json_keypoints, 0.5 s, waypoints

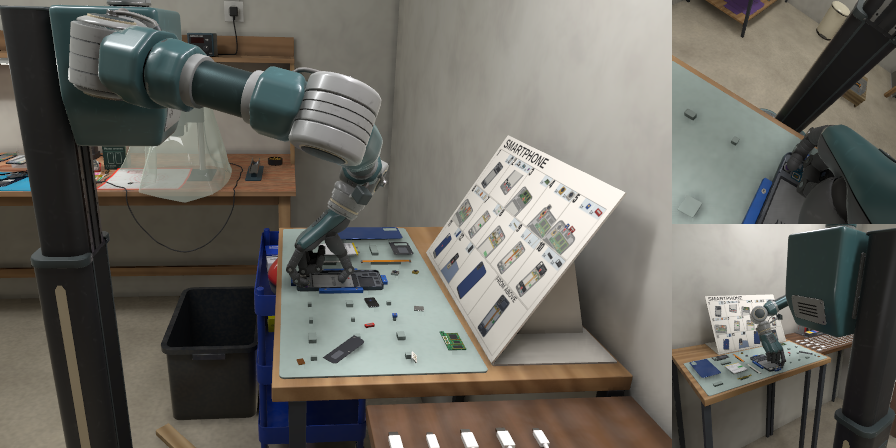R 369 -67 863, 14 -14 -98, -99 -1 -15, 36, tips 15 10 114, 16 79 112, 6 43 74, -10 40 66, -21 39 60. Base. Camera 308 -979 1306, 9 94 -33, 100 -8 2
{"arm": {"points": [351.5, -49.5, 980.6, 396.7, -66.4, 867.2, 341.0, -66.9, 859.1], "thumb": [15.3, 10.0, 114.3], "index": [16.3, 79.2, 111.8], "middle": [6.5, 43.2, 74.1], "ring": [-9.6, 40.3, 65.9], "little": [-21.1, 38.6, 59.8]}, "base": [0.0, 0.0, 0.000]}

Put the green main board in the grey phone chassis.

{"arm": {"points": [376.8, -69.4, 997.9, 402.5, -89.8, 882.1, 383.0, -86.7, 878.9], "thumb": [17.7, 41.2, 103.4], "index": [19.4, 54.7, 98.3], "middle": [6.5, 43.3, 70.0], "ring": [-9.6, 40.3, 61.9], "little": [-20.2, 38.8, 56.6]}, "base": [0.0, -0.1, 0.000]}
